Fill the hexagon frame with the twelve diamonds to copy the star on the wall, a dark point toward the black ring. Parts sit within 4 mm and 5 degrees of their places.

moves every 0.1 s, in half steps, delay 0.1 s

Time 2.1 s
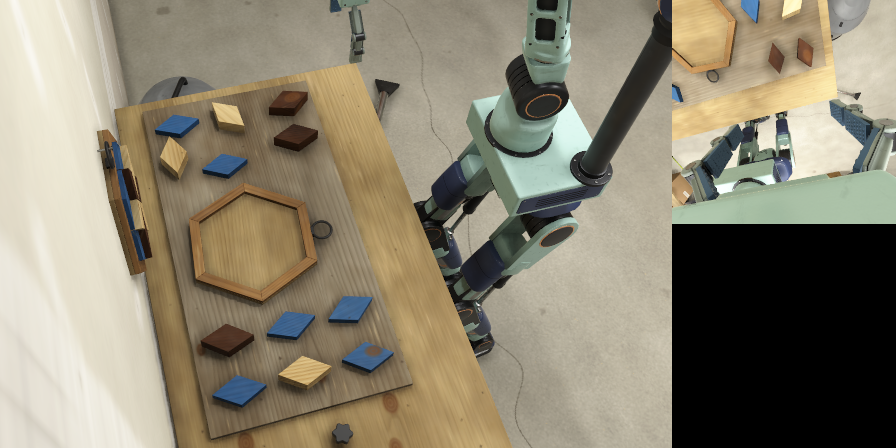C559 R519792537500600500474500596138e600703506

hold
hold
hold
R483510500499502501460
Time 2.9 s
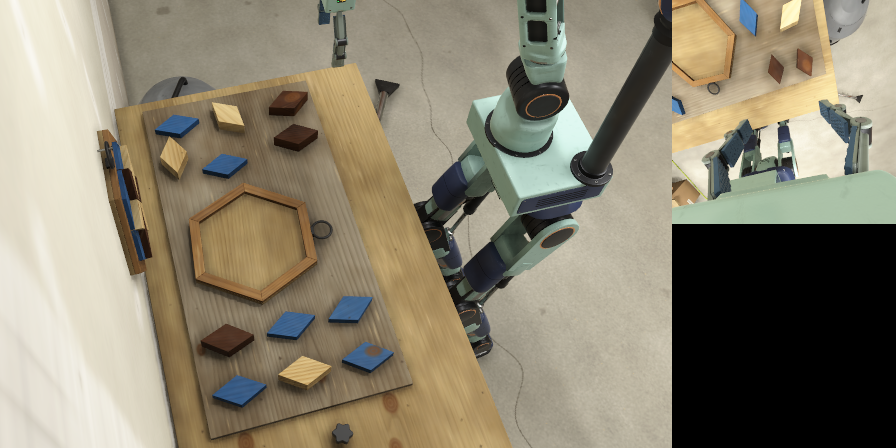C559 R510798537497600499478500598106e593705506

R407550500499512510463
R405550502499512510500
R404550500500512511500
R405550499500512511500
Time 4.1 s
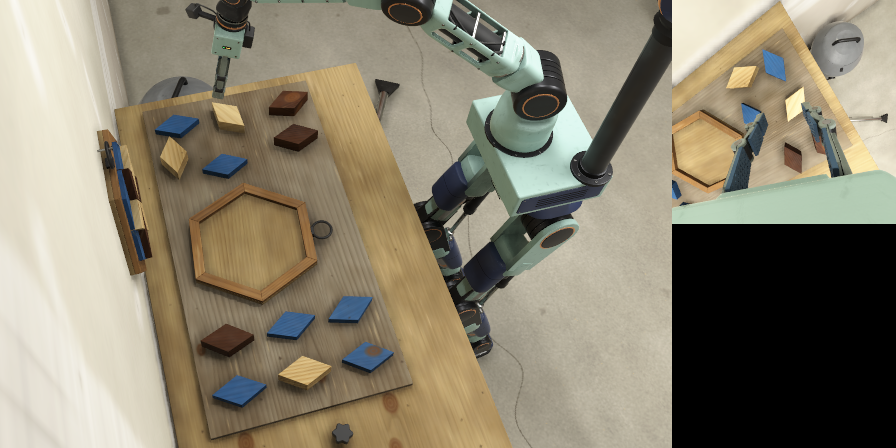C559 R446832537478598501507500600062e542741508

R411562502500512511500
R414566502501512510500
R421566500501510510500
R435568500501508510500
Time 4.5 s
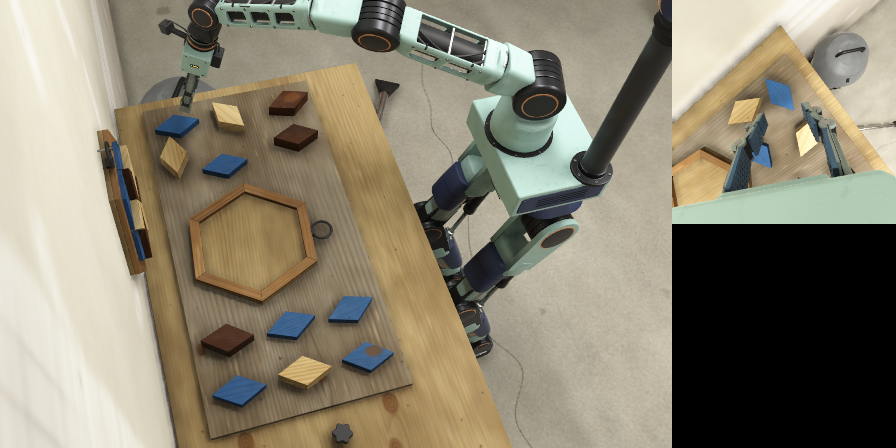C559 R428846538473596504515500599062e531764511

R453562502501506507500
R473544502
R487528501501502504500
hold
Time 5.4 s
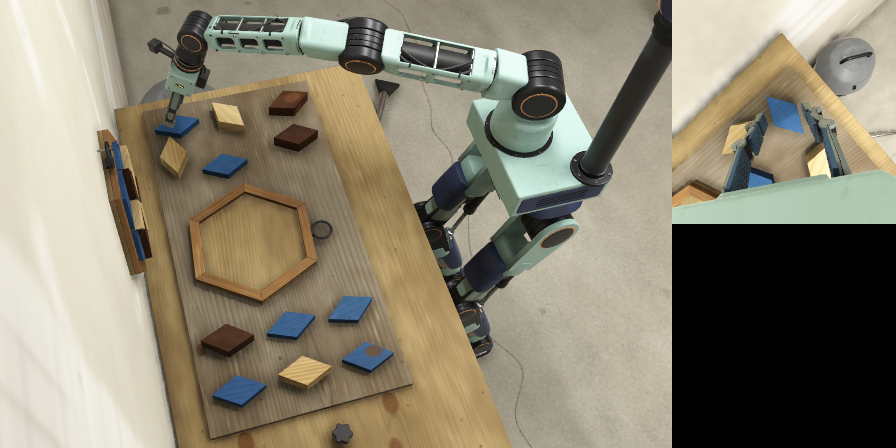C559 R422857538470595506518500598062e527777513

R493532499497498500500
R494542500
R497540500
R499528499
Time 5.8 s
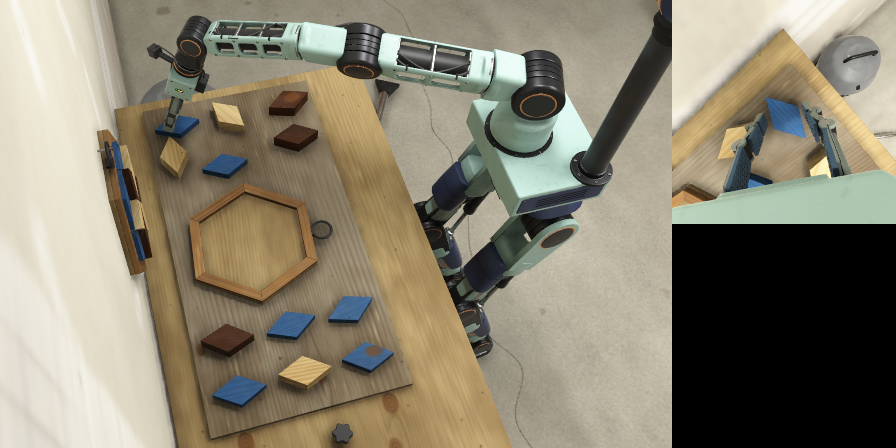C559 R421862538470595505518501598062e527784515

R499516501
R499506501
hold
R500498500500500500484
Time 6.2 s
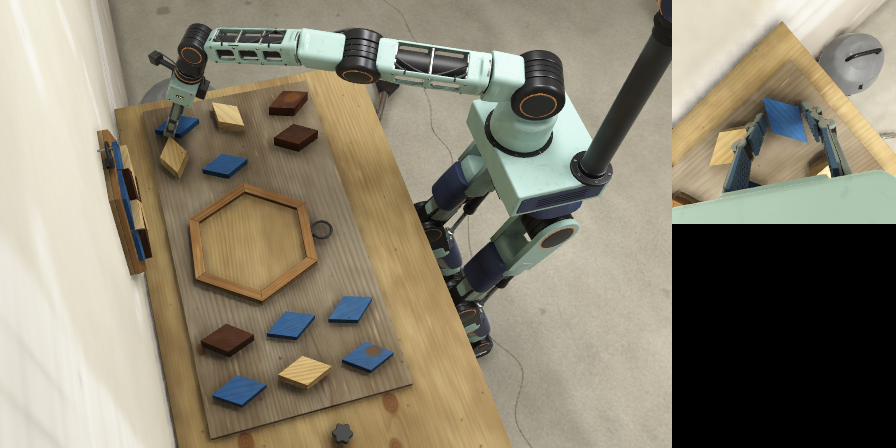C559 R421867538470595505518501598062e527787516

R500500500
R500500500
hold
hold
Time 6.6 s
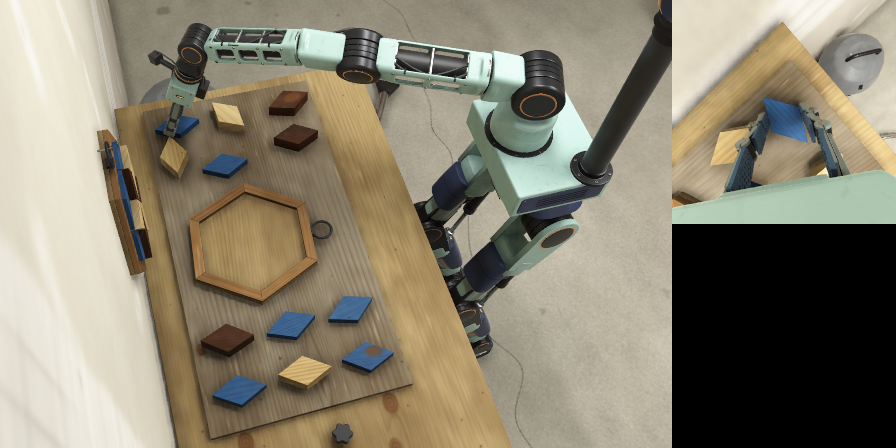C559 R421866538470595505518501598054e527787516

hold
R500482500500500500490
R503462494500498500500
R510446473500490500500
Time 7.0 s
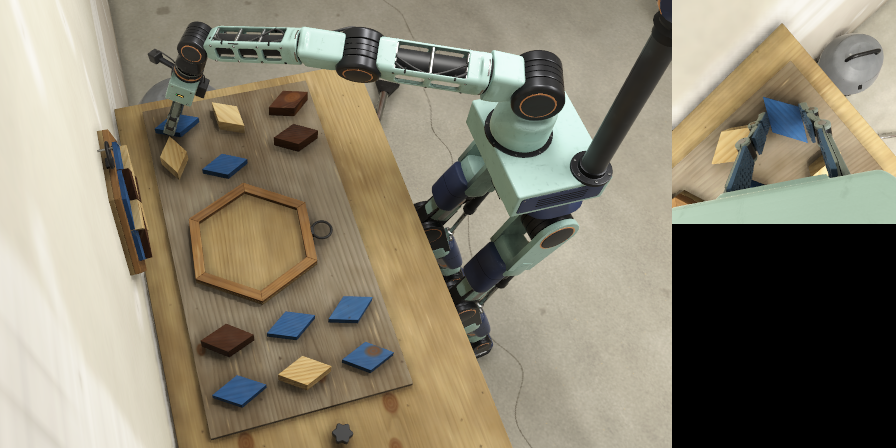C559 R421863537469595504517501599054e527783515

R521444448500482500500
R532458419500472500500e521400442
R539476404501466499500e524416442
R541490397501464499500
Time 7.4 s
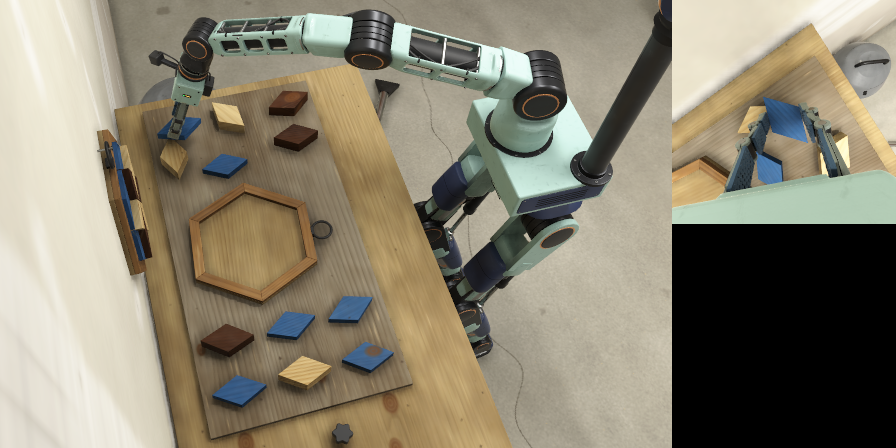C559 R427854521468595499497501600054e531762504

R542496398501464499500
R543500397499464499500
R542500395499464499500
R541500397499464499500
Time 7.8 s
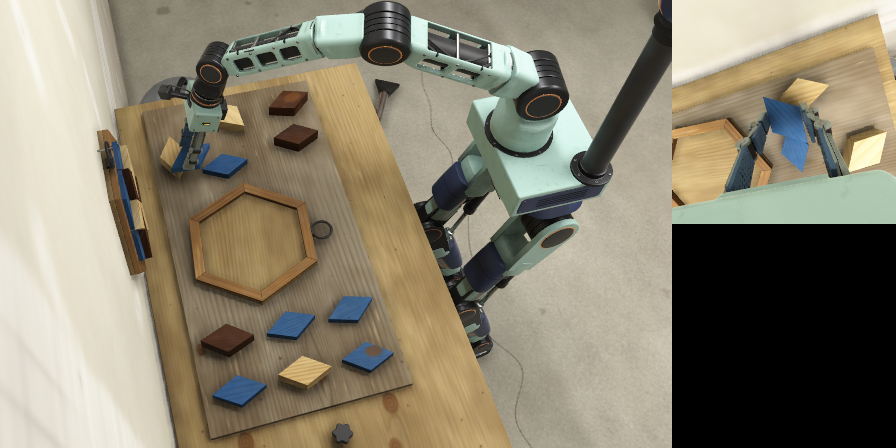C559 R435853499470595490470500596054e536751496

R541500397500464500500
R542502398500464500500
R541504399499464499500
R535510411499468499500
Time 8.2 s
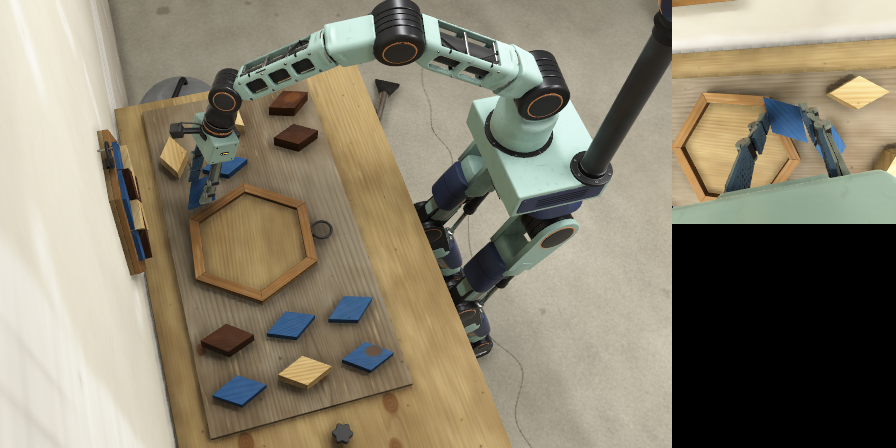C559 R444854476473595483446500584054e540746491

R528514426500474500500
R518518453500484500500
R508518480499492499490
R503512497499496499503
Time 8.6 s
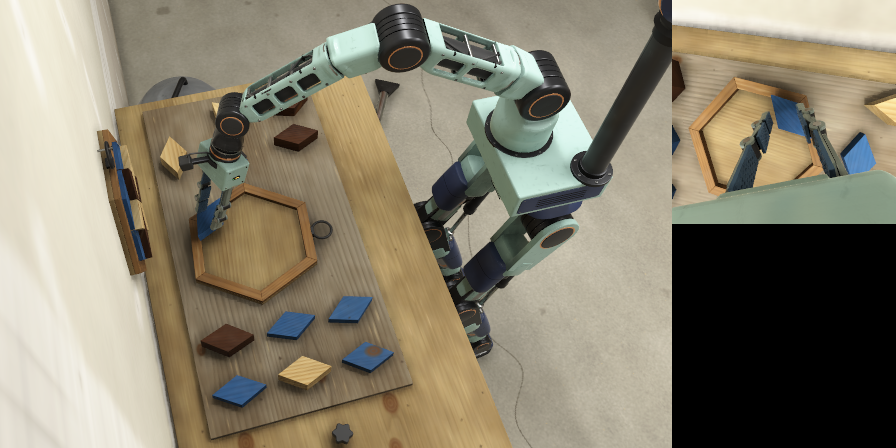C559 R448857465476595479435500576041e540746488

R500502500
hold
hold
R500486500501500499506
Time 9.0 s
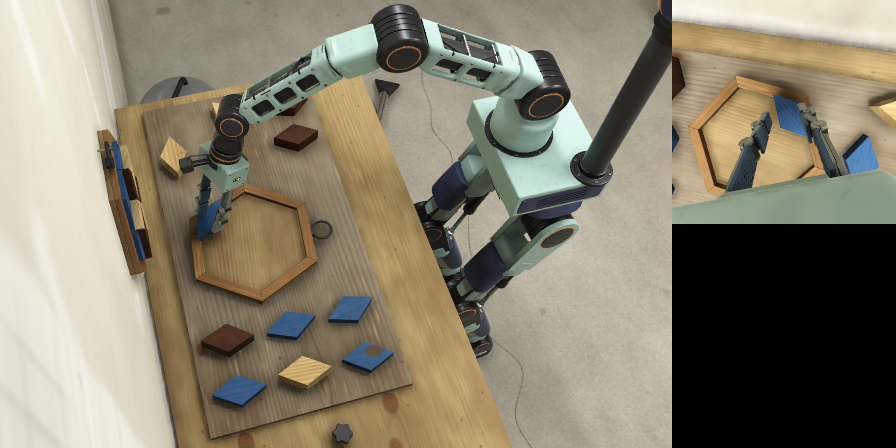C559 R448858465476595479434500575047e540747489

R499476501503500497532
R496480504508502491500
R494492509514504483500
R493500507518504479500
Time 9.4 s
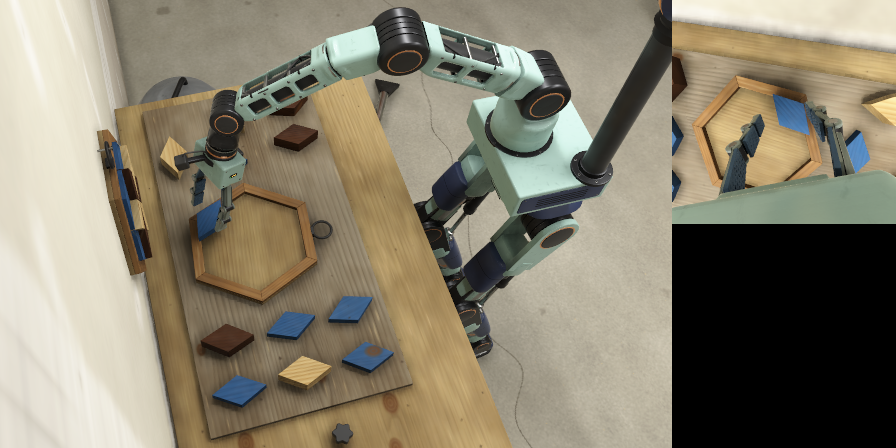C559 R448854466483597485436501576079e539749485

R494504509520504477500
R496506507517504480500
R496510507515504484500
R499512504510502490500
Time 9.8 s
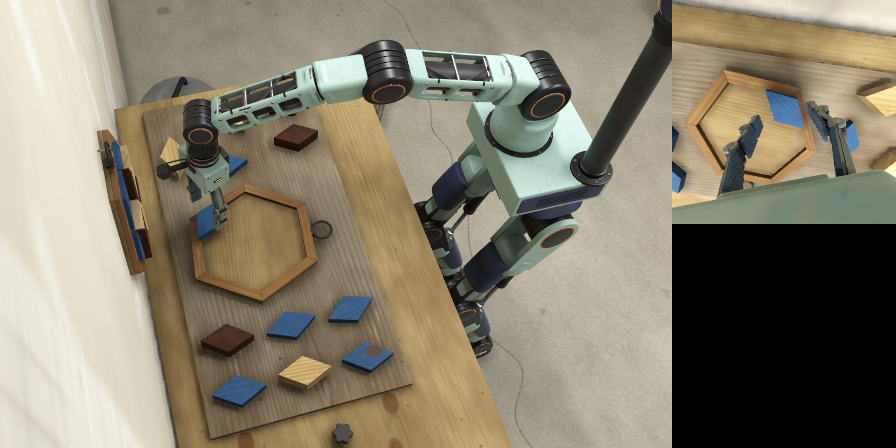C559 R447855468498600498438500578079e533765481

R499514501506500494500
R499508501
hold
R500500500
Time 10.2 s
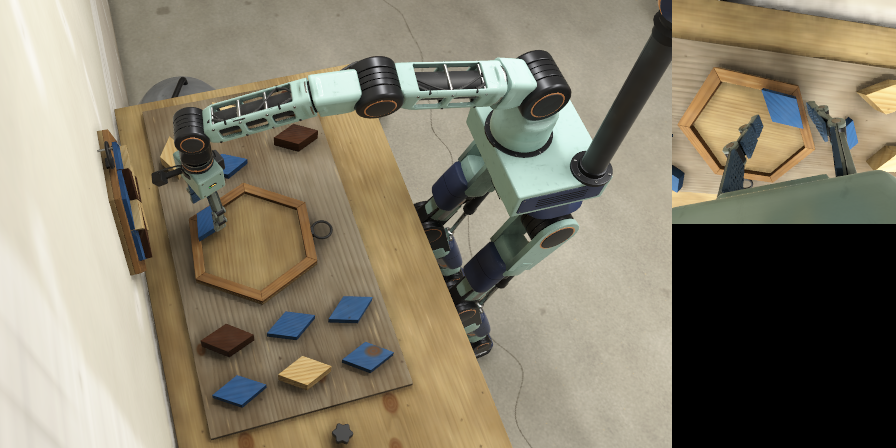C559 R446857468500600501438500578079e532770481

hold
hold
hold
R500518500
R500532500499500501488
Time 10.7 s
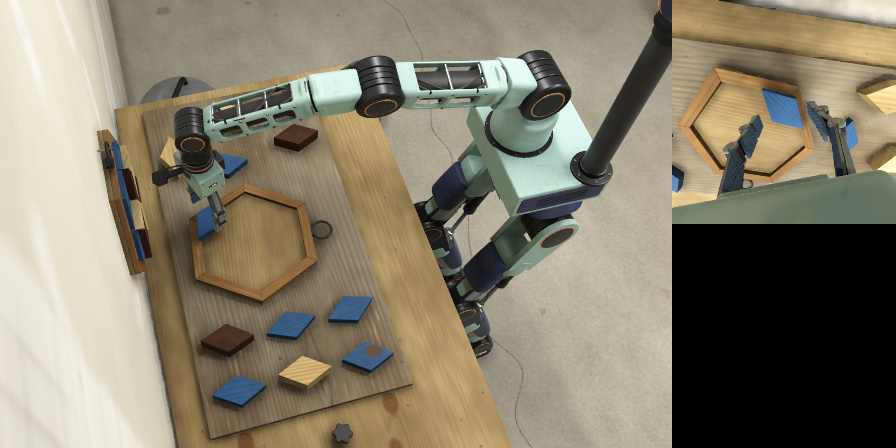C559 R446857468500600501438500578079e531771481

R501530501
R501514501
R500506500
hold
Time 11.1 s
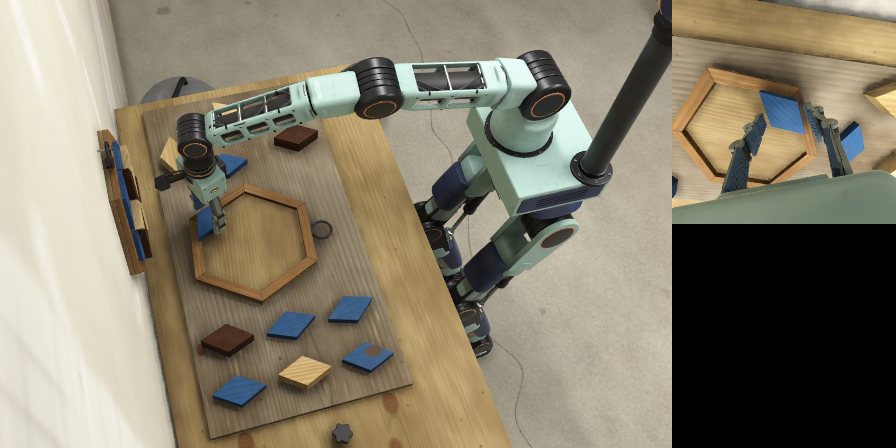C559 R447862468500600500438500578067e531771481

hold
R500500500500500500480
hold
hold
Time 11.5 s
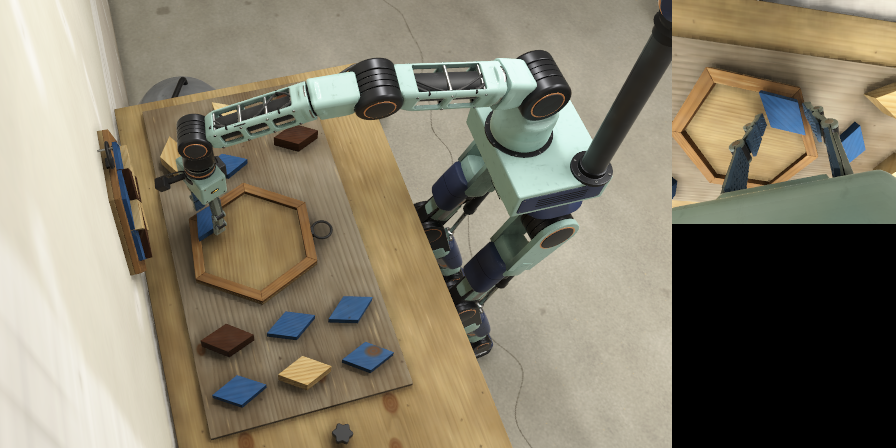C559 R447862468500600500438500578060e531772481

hold
hold
hold
R500500500500500500490
hold
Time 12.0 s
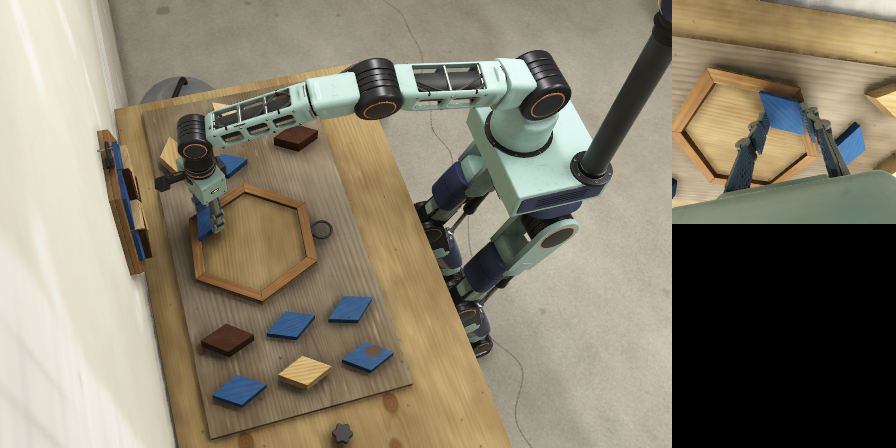C559 R447862468500600500438500578054e531772481

hold
hold
hold
R500482500
R501466499
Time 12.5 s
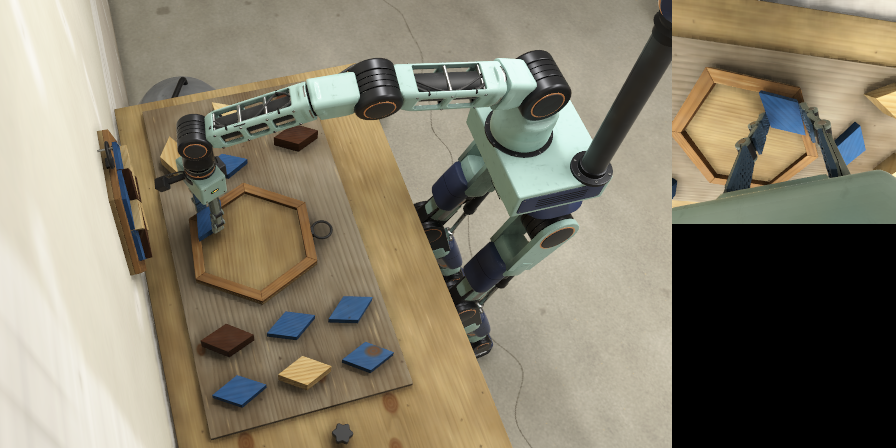C559 R447862468500600500438500578054e531771481

R507468490500496500500
R511484483499492501500
R508502486
R503512494
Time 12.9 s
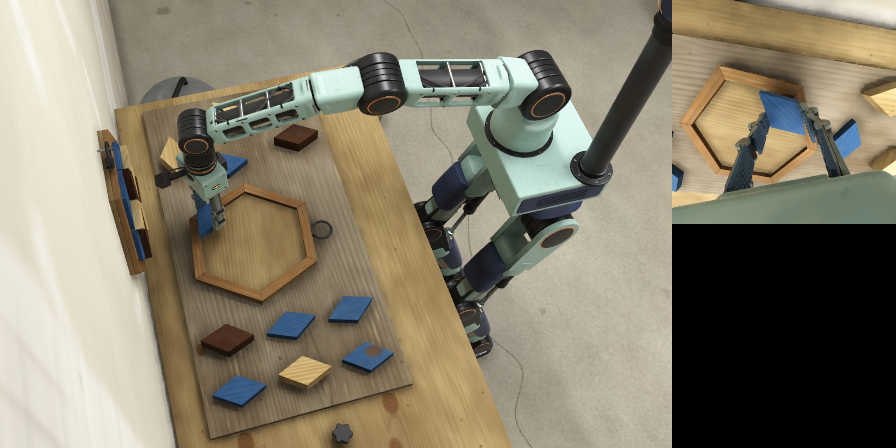C559 R448857466499600499435500576054e533766480

R501512499
R500504500499500499500
hold
hold
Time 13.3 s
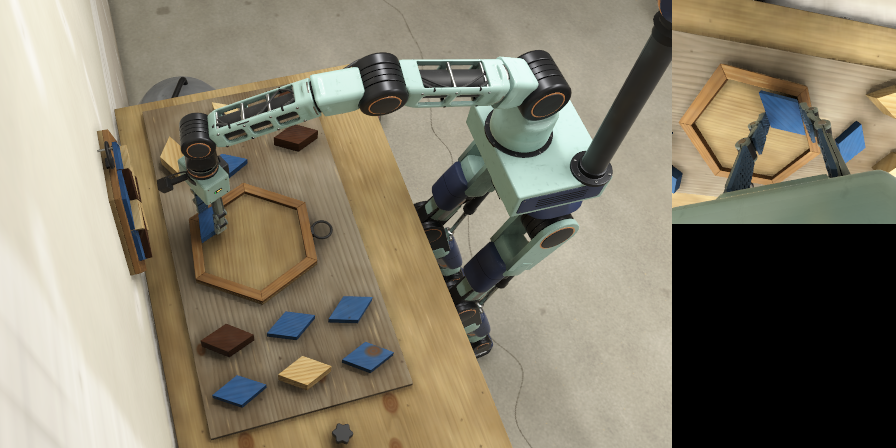C559 R448859466499600499435501576054e533767480

hold
R501506499500498500500
R503514500
R501520501
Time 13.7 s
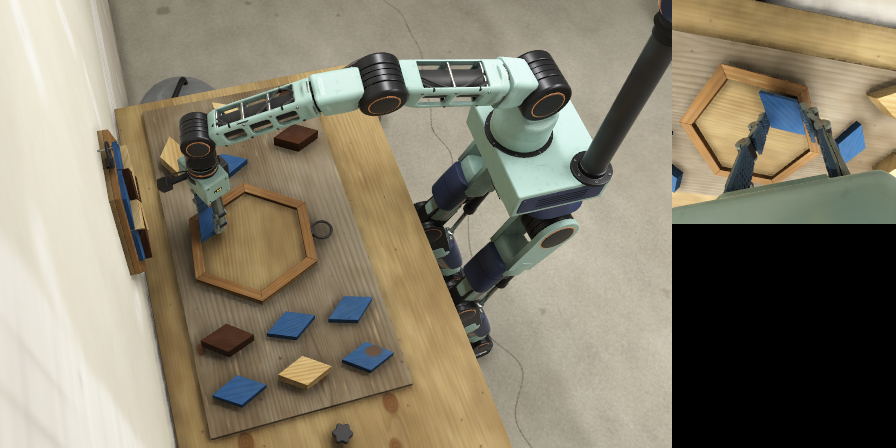C559 R449860465500600499435501576054e533768480

R500520500
R497518500
R496516501
R496512501
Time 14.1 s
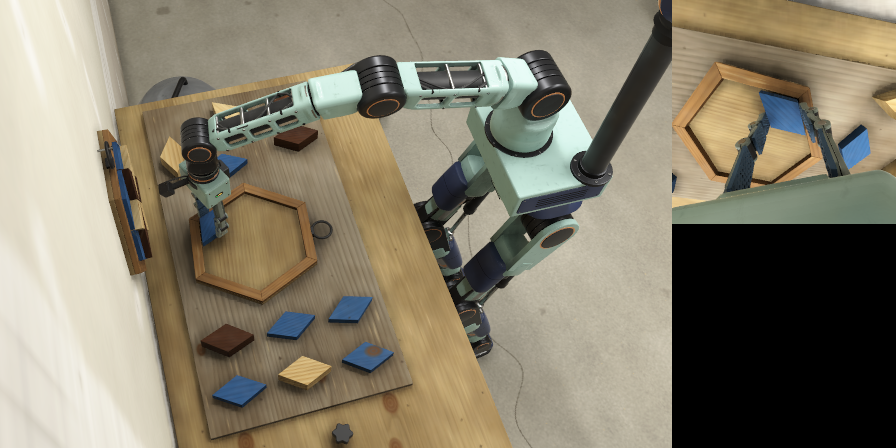C559 R448864466500600499435501576054e532770480

R499508501501500501510
R500504500501500501509
R500500500500500500500
hold
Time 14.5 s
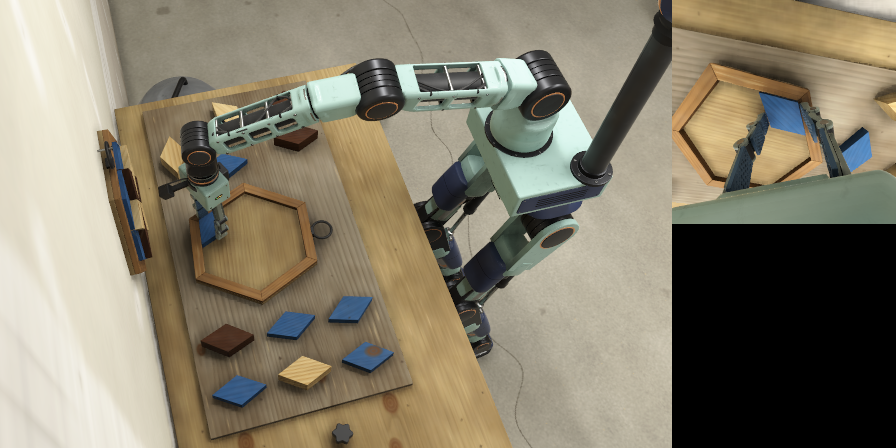C559 R448865466499600499435500576063e532771480

hold
hold
R501480496500500500506
R503460489499500501516
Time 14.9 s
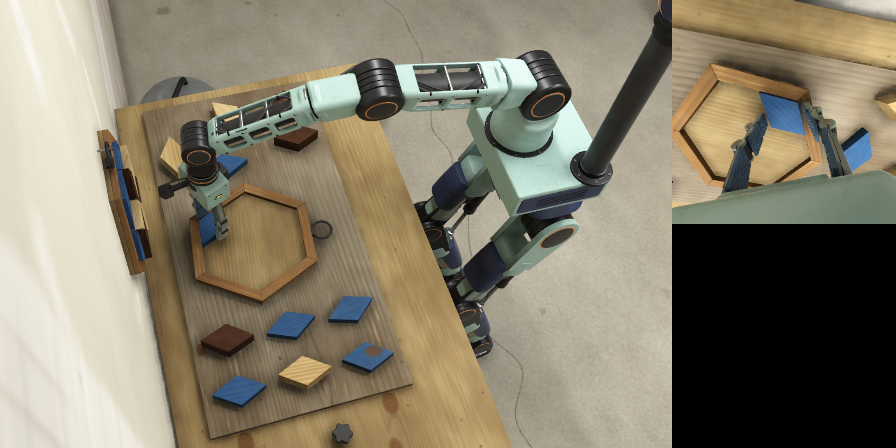C559 R448865466500600499435500576063e532770480

R510454456497500503500
R518464422494498506500
R522478398494498509500
R525490392494500509500
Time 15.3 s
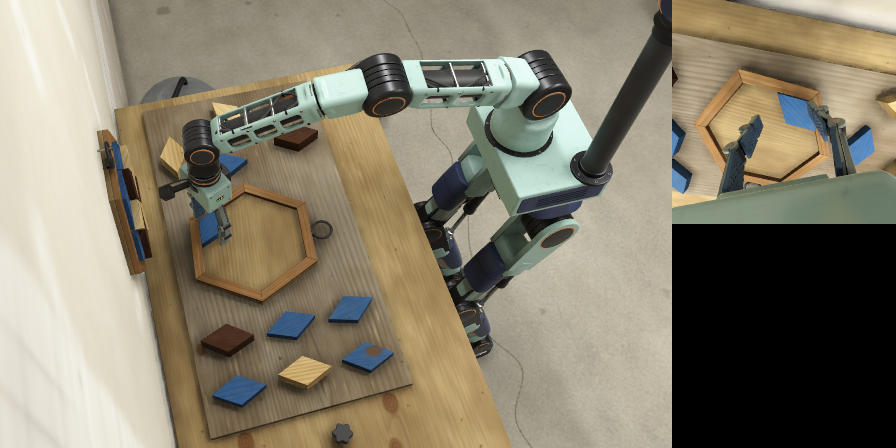C559 R450856454496600496434500575079e537762474

R525498390493500507500
R524500388492500509500
R526500388492500509500
R525500390492498509500
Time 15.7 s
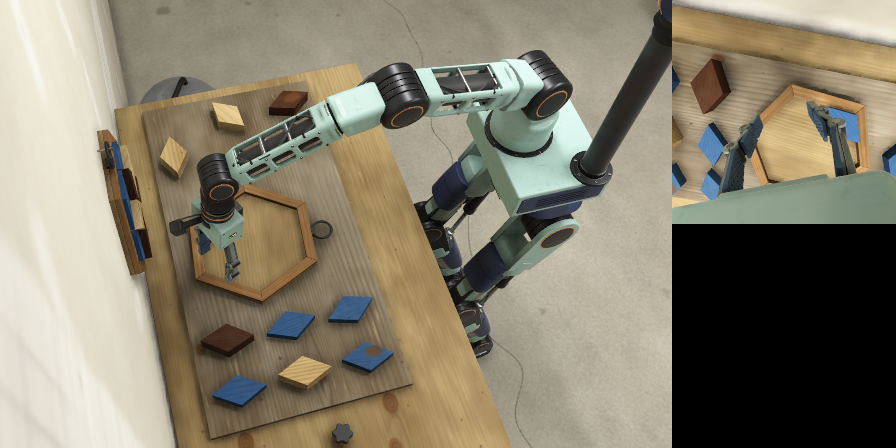C559 R456856430490599491434500575079e542760464

R525500390492498509500
R524502388492500509500
R525500390493500510500e528516449
R525500390492500509500e528522449
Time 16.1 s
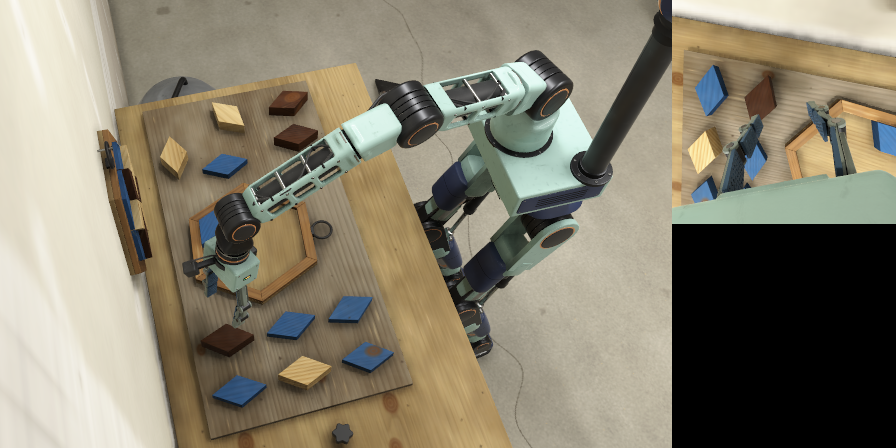C559 R461856405484598485434500575079e547763454

R525500387490498510500
R522502392492498509500
R522504404493500507500
R518508419493500507500
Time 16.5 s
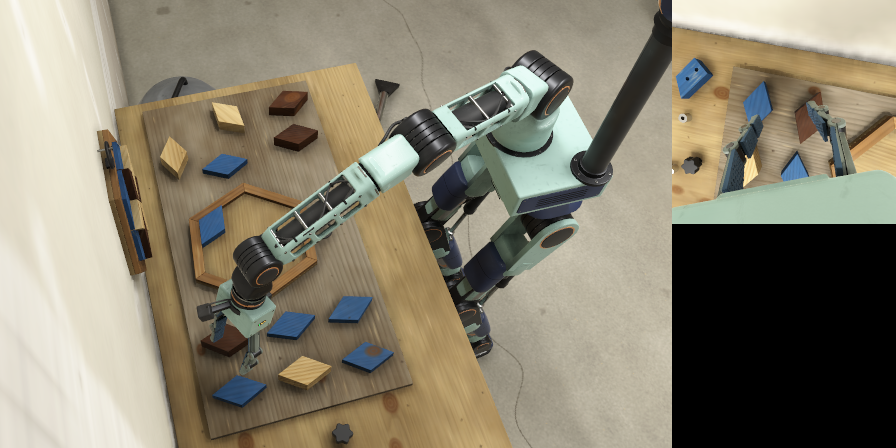C559 R466856381478595480433500574079e552771444

R510510448
R504508473497500503500
R500506489
hold
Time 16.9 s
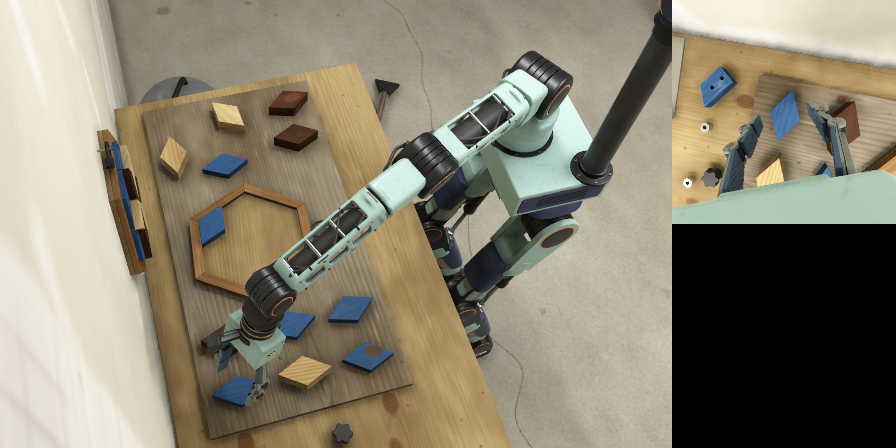C559 R468858371475594478433499574079e553777442

hold
hold
hold
R500514500
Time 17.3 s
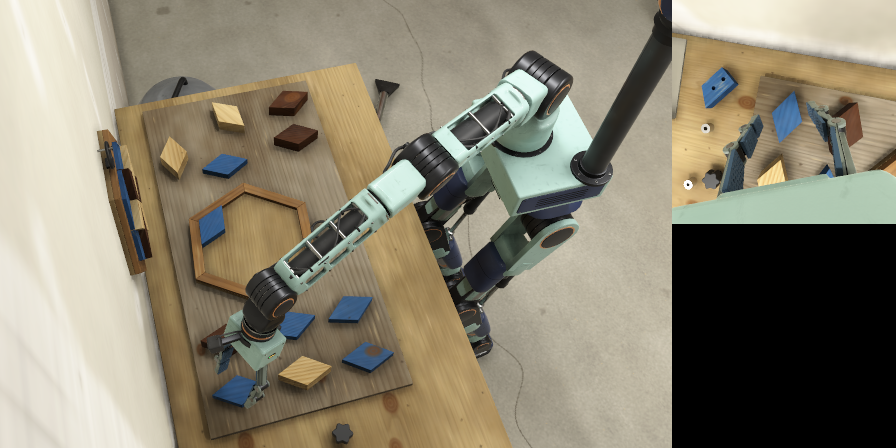C559 R468858371475594478433500574079e553777442

R500530500
R500538500
R500534500499500501488
R500524500
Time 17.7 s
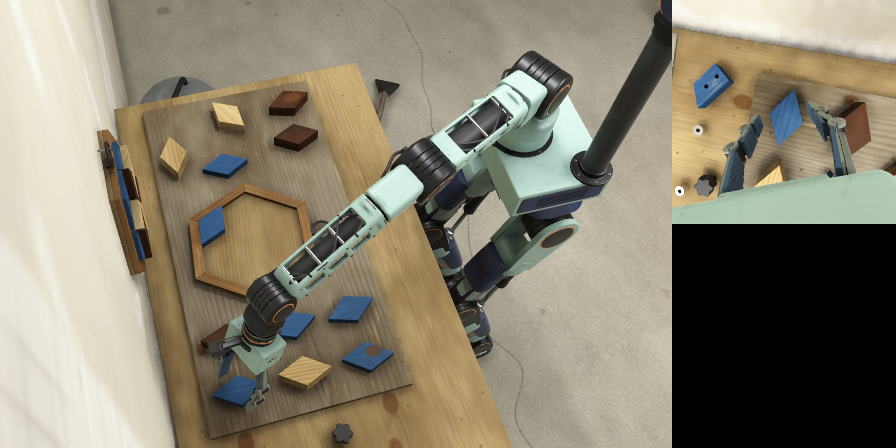C559 R468865371474594477433500574079e552780441

R500512500
hold
R500502500
R500500500500500500480
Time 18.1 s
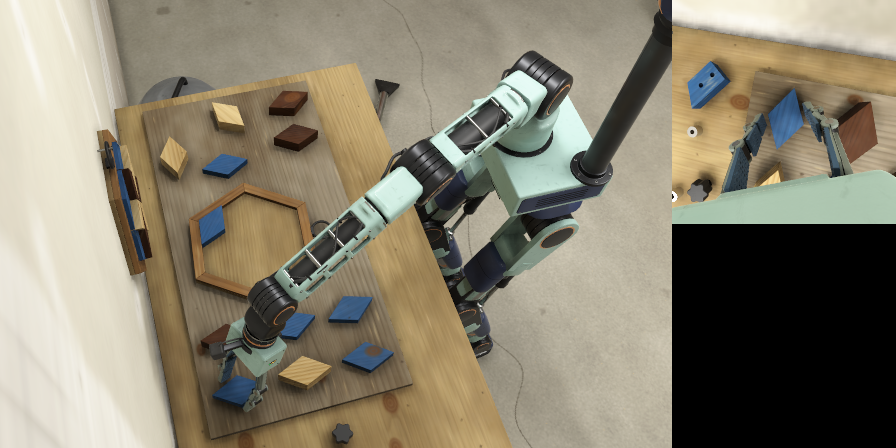C559 R468866371474594477433500574067e552780441

hold
hold
R500500500
hold
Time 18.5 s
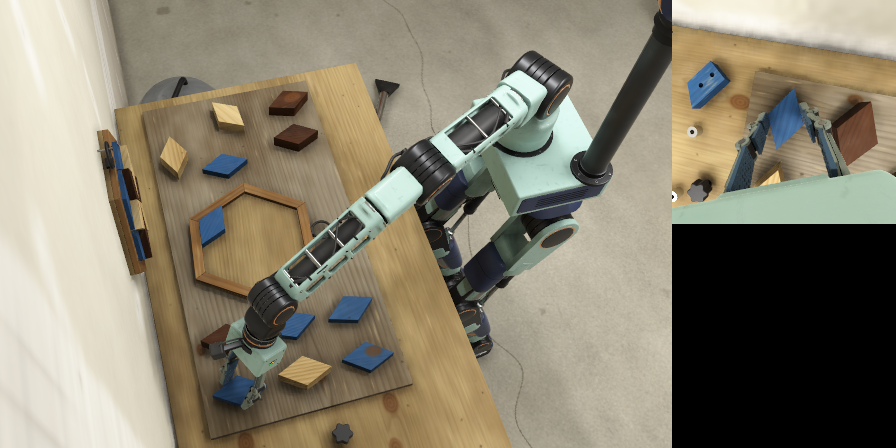C559 R468867371474594477433500574054e552781441

hold
R500482500500500500490
R497462506500502500500
R494446525500510500500
R489444551501520499500
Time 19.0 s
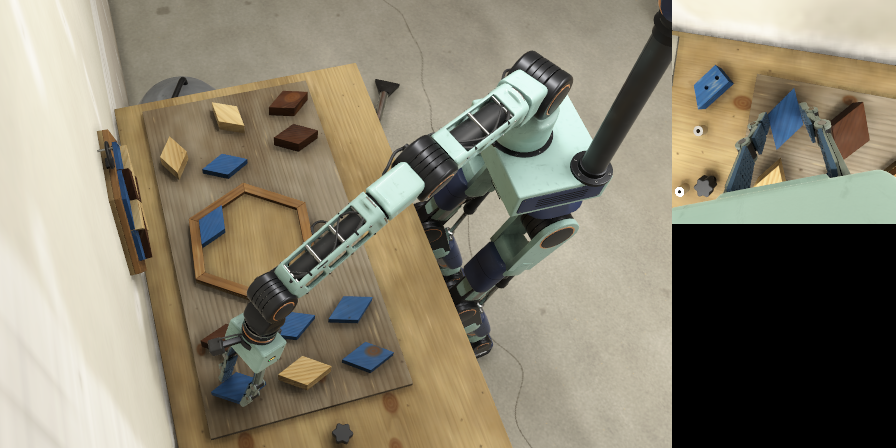C559 R467860373473594478436500577054e553774442

R485456572501530499500
R482476584501536499500
R481492585500538500500
R479496586500538500500
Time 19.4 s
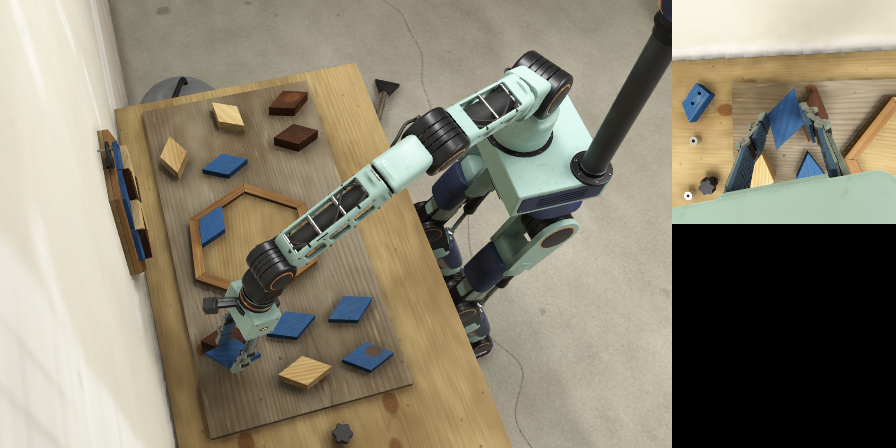C559 R464854390469594485457501590054e556759445

R479498586501536499500
R479500589501538499500
R481502588500538500500
R481500585500536500500
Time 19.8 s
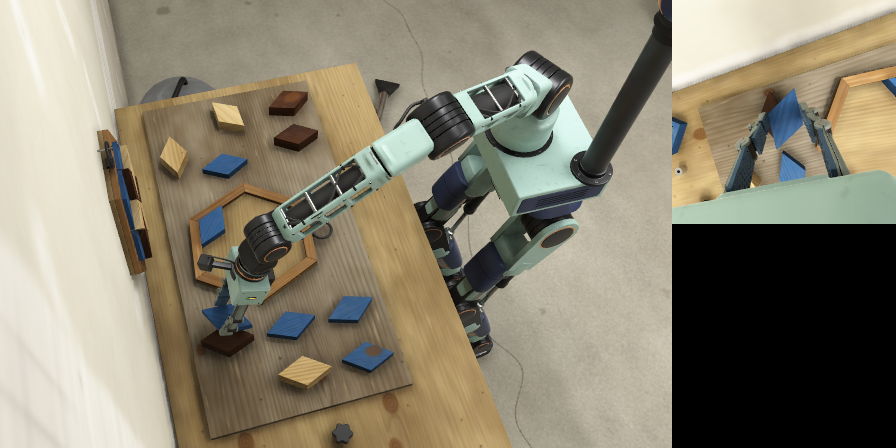C559 R460853409466594493484501599054e557754448

R479500586503538500500
R479500586501538499500
R482502586500536500500
R482504586500536500500e494504503
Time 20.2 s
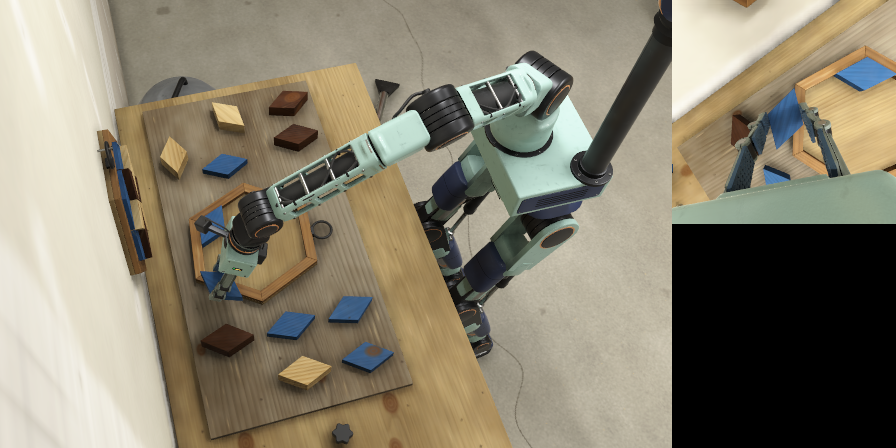C559 R455854428466594503512501599054e556752450

R482510578501534501500
R485516561503526500500
R490516541503516500500
R494516520500508500500
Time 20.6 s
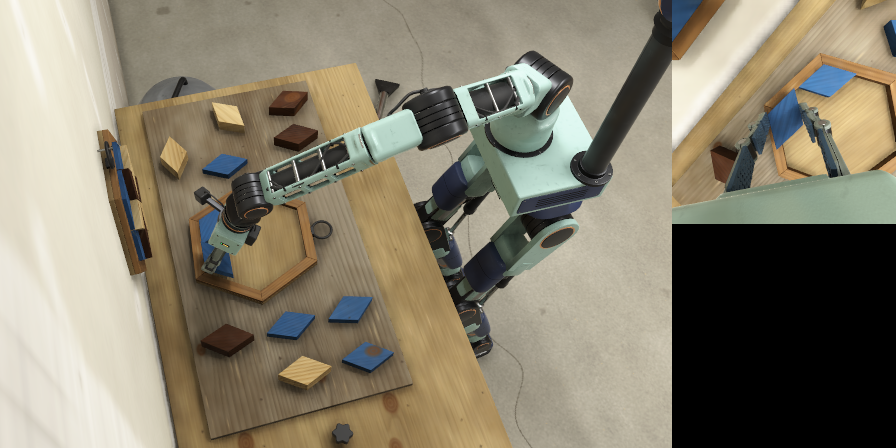C559 R452857442468594510531500595054e554755451

R500510506500504500500
hold
hold
hold
hold
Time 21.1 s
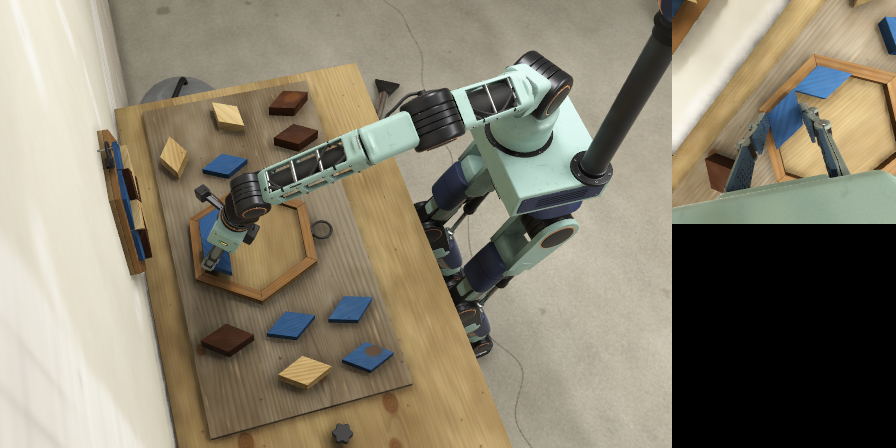C559 R452858443468594511533500594054e553755451

R501504499
R503506497501500501500
R503512497
R501514499
R500518500
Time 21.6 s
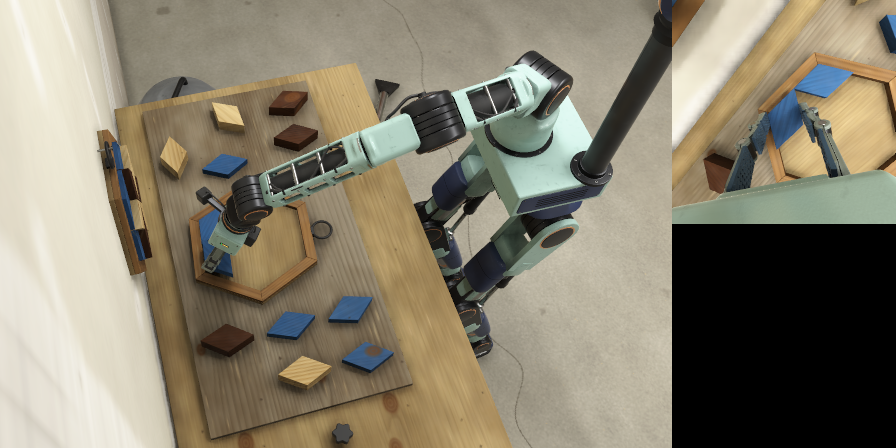C559 R453860442467594511533500594054e554757450

R499518499
R497516497
R496512496
R497508497
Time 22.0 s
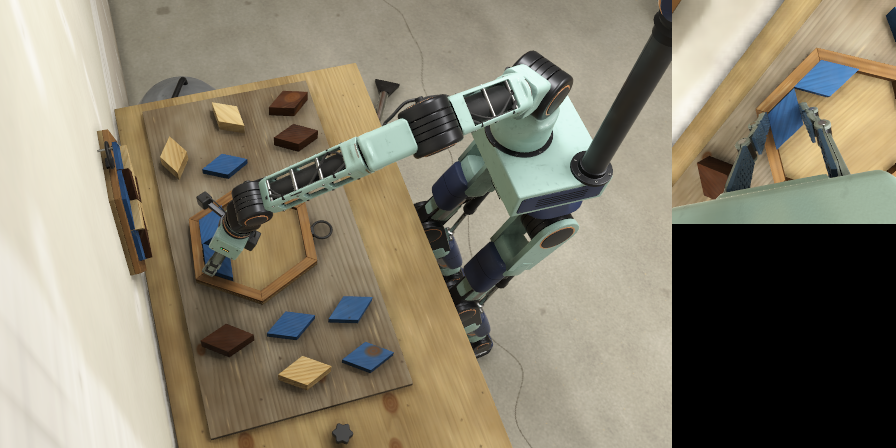C559 R452863442467594511533500594054e553759449

R499508499500500500510
R500504500499500501509
hold
hold
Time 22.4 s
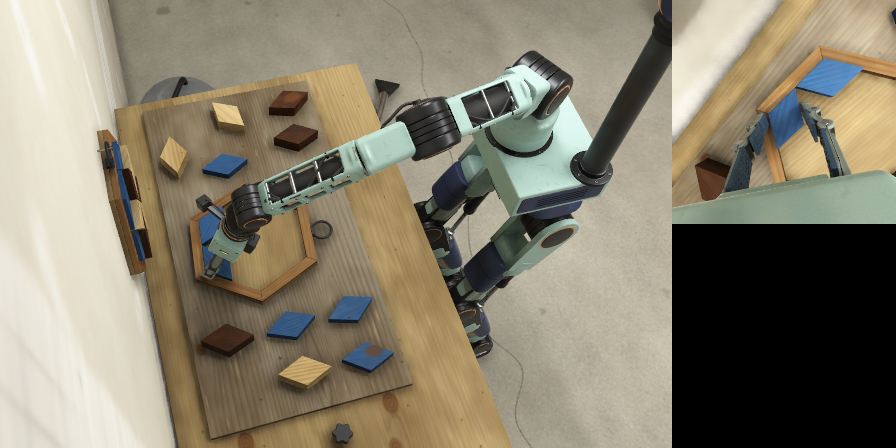C559 R452865442467594511533500594063e552760449

hold
hold
R501482499501500499506
R507464493500500497516
